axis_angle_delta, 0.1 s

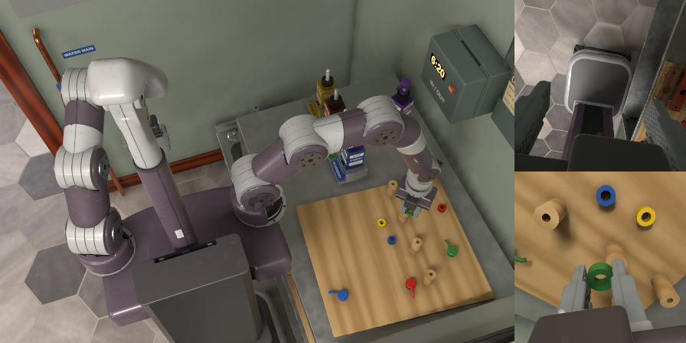R 20 -609 119, -1 0 -100, 74 67 -1, 24. L 410 47 218, 0 0 -100, 0 -100 0, 94. Base. Camera -597 -76 1511, 54 -10 -84, -29 -95 -8

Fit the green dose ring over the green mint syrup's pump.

right position: 4.6 2.2 2.2; rotation: 0.16 -0.16 0.97 2.3; gripper: 2.1
left position: 0.0 0.0 0.0
base: 0.0 0.0 0.0
